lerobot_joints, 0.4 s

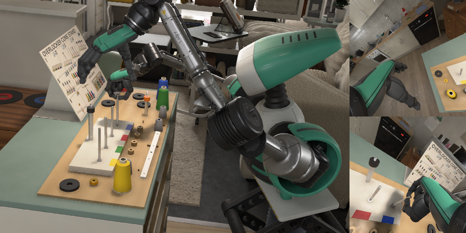R joints 87 70 -49 117 56 -98 61, 543 -331 994, 7 -4 -100, 89 -44 8, 0, tips 18 36 106, 19 54 108, 6 45 62, -10 43 56, -22 42 51. L joints 136 22 -67 62 75 -106 37, 583 121 1251, 0 0 -100, -100 0 0, 96, tips 15 12 123, 21 -106 124, 4 -106 125, -13 -107 122, -28 -104 102. Torso joints 151. Base. Camera 602 1126 1627, -17 -89 -43, -99 15 8
{"right_j1.pos": 87.2, "right_j2.pos": 69.7, "right_j3.pos": -49.3, "right_j4.pos": 117.2, "right_j5.pos": 56.1, "right_j6.pos": -97.7, "right_j7.pos": 61.3, "right_grip.pos": 0, "right_thumb_x.pos": 17.7, "right_thumb_y.pos": 36.1, "right_thumb_z.pos": 106.2, "right_index_x.pos": 18.9, "right_index_y.pos": 54.2, "right_index_z.pos": 108.3, "right_middle_x.pos": 6.5, "right_middle_y.pos": 45.0, "right_middle_z.pos": 62.3, "right_ring_x.pos": -10.1, "right_ring_y.pos": 43.4, "right_ring_z.pos": 55.7, "right_little_x.pos": -22.4, "right_little_y.pos": 42.3, "right_little_z.pos": 50.7, "left_j1.pos": 136.0, "left_j2.pos": 21.8, "left_j3.pos": -66.6, "left_j4.pos": 62.1, "left_j5.pos": 75.1, "left_j6.pos": -106.2, "left_j7.pos": 37.2, "left_grip.pos": 100, "left_thumb_x.pos": 15.1, "left_thumb_y.pos": 12.0, "left_thumb_z.pos": 123.1, "left_index_x.pos": 21.1, "left_index_y.pos": -105.7, "left_index_z.pos": 124.2, "left_middle_x.pos": 4.0, "left_middle_y.pos": -106.2, "left_middle_z.pos": 125.3, "left_ring_x.pos": -12.5, "left_ring_y.pos": -106.9, "left_ring_z.pos": 121.5, "left_little_x.pos": -28.1, "left_little_y.pos": -104.4, "left_little_z.pos": 102.2, "t1.pos": 151.4, "forward.pos": 0.0, "left.pos": 0.0, "turn_left.pos": 0.0}

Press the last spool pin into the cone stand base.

{"right_j1.pos": 84.7, "right_j2.pos": 70.9, "right_j3.pos": -50.0, "right_j4.pos": 118.2, "right_j5.pos": 55.1, "right_j6.pos": -95.1, "right_j7.pos": 62.5, "right_grip.pos": 0, "right_thumb_x.pos": 19.5, "right_thumb_y.pos": 48.3, "right_thumb_z.pos": 100.0, "right_index_x.pos": 22.0, "right_index_y.pos": 42.1, "right_index_z.pos": 100.2, "right_middle_x.pos": 6.5, "right_middle_y.pos": 45.0, "right_middle_z.pos": 62.7, "right_ring_x.pos": -10.2, "right_ring_y.pos": 43.6, "right_ring_z.pos": 55.5, "right_little_x.pos": -22.1, "right_little_y.pos": 42.3, "right_little_z.pos": 51.1, "left_j1.pos": 136.0, "left_j2.pos": 21.5, "left_j3.pos": -66.7, "left_j4.pos": 61.6, "left_j5.pos": 75.0, "left_j6.pos": -106.1, "left_j7.pos": 37.1, "left_grip.pos": 100, "left_thumb_x.pos": 15.1, "left_thumb_y.pos": 12.0, "left_thumb_z.pos": 123.1, "left_index_x.pos": 21.1, "left_index_y.pos": -105.6, "left_index_z.pos": 124.2, "left_middle_x.pos": 4.0, "left_middle_y.pos": -106.2, "left_middle_z.pos": 125.3, "left_ring_x.pos": -12.5, "left_ring_y.pos": -106.9, "left_ring_z.pos": 121.5, "left_little_x.pos": -28.1, "left_little_y.pos": -104.4, "left_little_z.pos": 102.2, "t1.pos": 151.2, "forward.pos": -0.1, "left.pos": 0.0, "turn_left.pos": 0.0}
